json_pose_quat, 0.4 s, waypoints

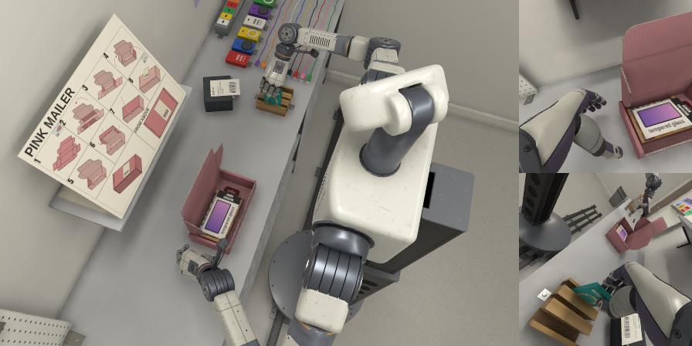R 400 -472 888, 21 -1 -98, -5 100 -2, 15, tips 15 32 125, 21 62 126, 4 62 125, -13 62 122, -27 63 110. L 416 189 887, 1 -44 -90, -100 -5 1, 87, tips 15 4 124, 21 -98 125, 4 -98 125, -13 -98 121, -28 -98 106. Base. Camera 164 412 2122, 13 -40 -91, -94 -33 1
{"right": {"position": [0.400, -0.472, 0.888], "rotation": [0.104, -0.027, 0.994, -0.008], "gripper": 0.015, "thumb": [0.015, 0.032, 0.125], "index": [0.021, 0.062, 0.126], "middle": [0.004, 0.062, 0.125], "ring": [-0.013, 0.062, 0.122], "little": [-0.027, 0.063, 0.110]}, "left": {"position": [0.416, 0.189, 0.887], "rotation": [0.160, 0.708, -0.670, 0.158], "gripper": 0.087, "thumb": [0.015, 0.004, 0.124], "index": [0.021, -0.098, 0.125], "middle": [0.004, -0.098, 0.125], "ring": [-0.013, -0.098, 0.121], "little": [-0.028, -0.098, 0.106]}, "base": [0.000, 0.000, 0.000]}

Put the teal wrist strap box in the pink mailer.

{"right": {"rotation": [0.105, -0.026, 0.994, -0.004], "gripper": 0.004, "thumb": [0.016, 0.041, 0.122], "index": [0.021, 0.056, 0.124], "middle": [0.004, 0.059, 0.124], "ring": [-0.013, 0.059, 0.122], "little": [-0.027, 0.061, 0.110]}, "left": {"rotation": [0.163, 0.708, -0.669, 0.157], "little": [-0.028, -0.099, 0.106]}, "base": [0.000, 0.001, 0.000]}
